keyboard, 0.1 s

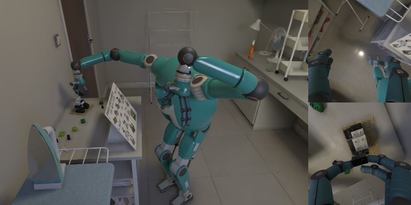R -558 747 1446, 2 100 -1, -88 2 47, 19, tips 0 -20 130, 12 22 132, -12 9 127. L 76 466 725, -19 98 -12, -55 0 84, 126, tips 0 75 145, 12 -74 147, -12 -74 147. Base. Camera 1618, 0 49 87, 100 1 0

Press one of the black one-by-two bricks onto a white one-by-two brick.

R> a2 x15
